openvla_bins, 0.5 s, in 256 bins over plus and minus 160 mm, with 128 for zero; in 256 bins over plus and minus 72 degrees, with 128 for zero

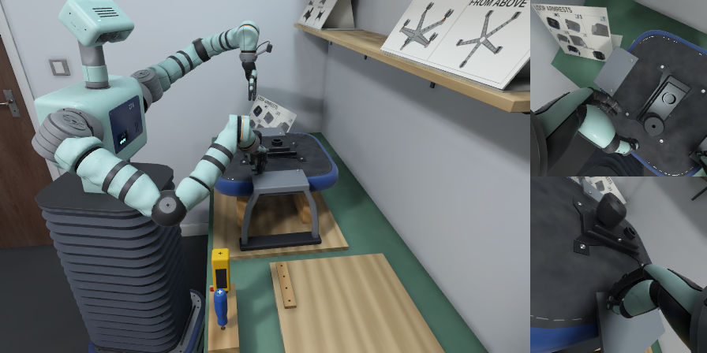R -24 -19 1072, 0 88 48, 61 -38 69, 4, tips 12 31 104, 20 50 106, 5 46 105. L -48 -304 1202, -1 97 -24, -1 -24 -97, 52, tips 12 -7 104, 18 -72 105, 3 -71 105. Base. Camera 767, 0 -88 -48

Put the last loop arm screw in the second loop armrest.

127 130 129 128 128 128 18 128 126 128 128 130 128 128 129 128 128 128 128 128 128 128 163 128 128 128 128 128 128 128 128 128 128 128 128
